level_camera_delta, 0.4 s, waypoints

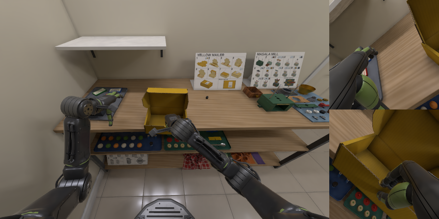R 22 486 367, -3 98 19, -17 -19 97, 0, tips 16 39 123, 20 53 125, 4 50 125, -12 48 122, -28 49 109. L -247 396 413, 4 96 26, -8 26 -96, 96, tips 15 36 106, 21 -130 107, 4 -130 108, -13 -131 104, -31 -125 83. Base. Head 0 43. Camera 542, 0 68 73, 100 0 0

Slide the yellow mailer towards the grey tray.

R493500493500506500500t502517493i499489496m501496498r501498499l500500500 L500500500500500500500t500500500i500500500m500500501r500500500l500500500 B500500500
